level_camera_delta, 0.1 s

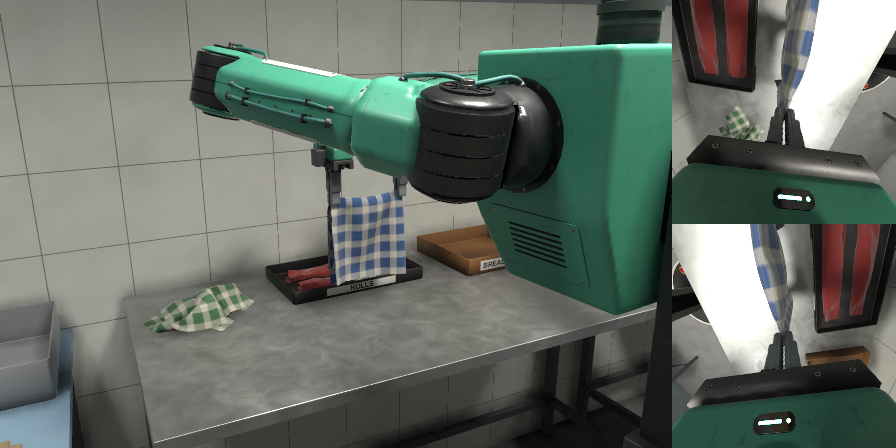R 143 285 1298, 1 100 0, -43 0 90, 4. L -12 284 1226, 0 100 0, 42 1 -91, 5. Base. Camera 567, -1 27 96, 100 3 0

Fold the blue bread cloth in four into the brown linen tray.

R500499502500499500501 L501500499500498500501 B500500500
